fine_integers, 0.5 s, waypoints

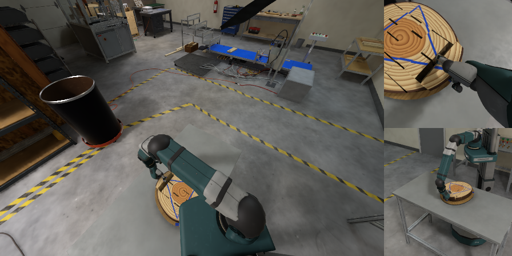R 409 316 56, 27 -58 -76, -71 42 -57, 0, tips 82 74 81, 22 52 77, 5 42 80. Base. Camera 17 164 976, 65 -8 -76, -12 -99 0
40903,31563,5561,13058,-26299,10737,0,8249,7405,8130,2248,5227,7658,492,4167,7978,0,0,0

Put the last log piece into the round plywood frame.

40920,31509,4463,13169,-26257,10792,0,7461,7934,8190,2229,5186,7631,494,4234,7975,0,0,1
